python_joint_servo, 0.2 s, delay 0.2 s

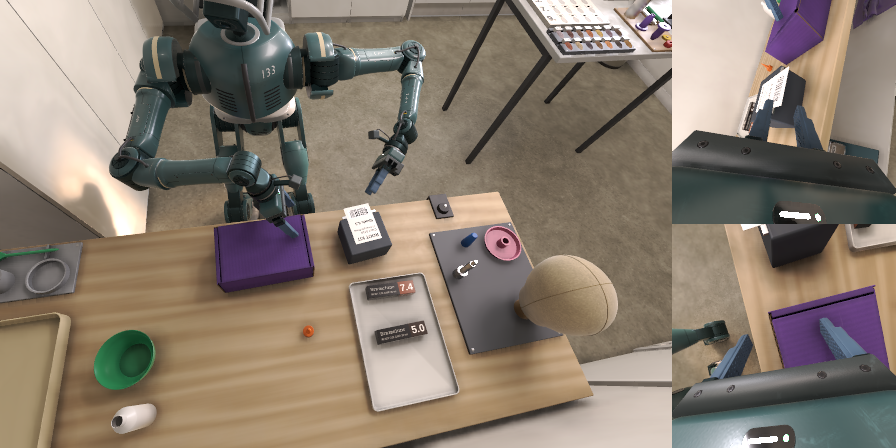R joints 85 14 -70 89 -99 81 -18, 490 72 95, 18 43 -89, 98 -2 19, 95. L joints 107 106 -116 125 -42 23 -131, 426 315 88, 72 -62 -29, -43 -8 -90, 30. Torso joints 253. Base. Camera 883 52 853, -42 16 -89, 18 98 9
right.servo_j([1.478, 0.241, -1.224, 1.561, -1.720, 1.414, -0.308])
right.gripper.move(0.095)
left.servo_j([1.871, 1.844, -2.028, 2.183, -0.740, 0.397, -2.288])
left.gripper.move(0.030)
torso.move(0.253)
base.move(0.000, 0.000, 0.000)

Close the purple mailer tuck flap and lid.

right.servo_j([1.464, 0.242, -1.237, 1.564, -1.734, 1.404, -0.307])
left.servo_j([1.876, 1.849, -2.039, 2.181, -0.738, 0.397, -2.325])
